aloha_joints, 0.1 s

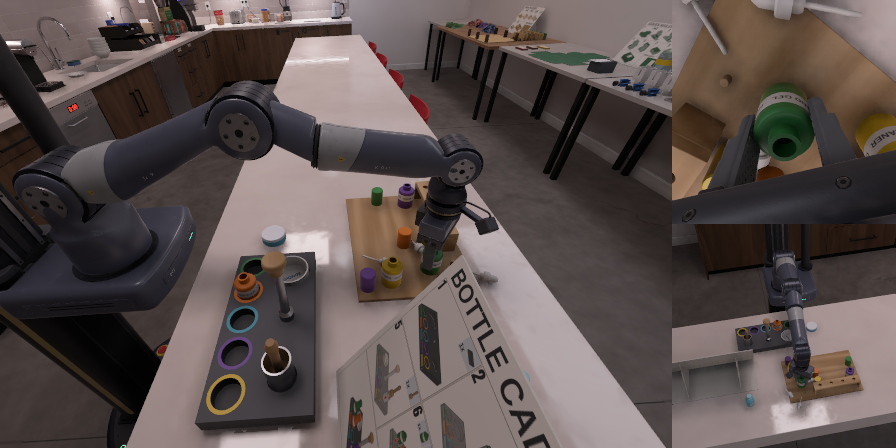R joints 5 78 20 0 82 34, 736 -55 46, -1 0 -100, -62 -79 1, 40. Torso joints 565. Base. Camera 527 -490 508, 2 77 -63, 100 -6 -4
[0.080, 1.358, 0.350, -0.004, 1.439, 0.587, 0.36, 0.565, 0.000, 0.000, 0.000]

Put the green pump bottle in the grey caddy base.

[0.081, 1.356, 0.349, -0.004, 1.443, 0.586, 0.01, 0.565, 0.000, 0.000, 0.000]
